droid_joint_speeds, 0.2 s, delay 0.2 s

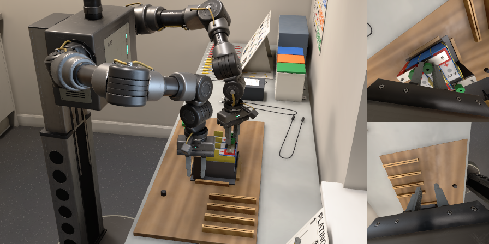R joints 106 40 -116 110 -71 6 59, 497 -294 187, 0 0 -100, -99 -16 0, 31. L joints 103 -8 -126 76 -55 21 -42, 554 1 146, 0 0 -100, -62 -78 0, 24. Torso joints 767. Base. Camera 798 -1446 1009, -25 84 -48, 96 28 -1

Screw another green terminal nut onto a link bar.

[-0.01, 0.00, 0.00, -0.01, 0.00, 0.00, -0.01, 0.72, 0.00, 0.00, -0.02, 0.00, 0.03, 0.01, -2.10, 1.00, 0.003, 0.000, 0.000, 0.00]
